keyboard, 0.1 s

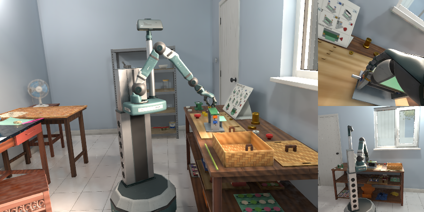R 382 376 1791, 9 97 24, 95 -1 -32, 10, tips 22 41 120, 23 61 124, 8 69 125. Base. Camera 543, -1 20 98, 100 5 0

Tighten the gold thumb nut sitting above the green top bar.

> d1 s1 k4 q5 j1 z33 thumb -2 -4 0 index 0 1 0 middle -1 -3 0
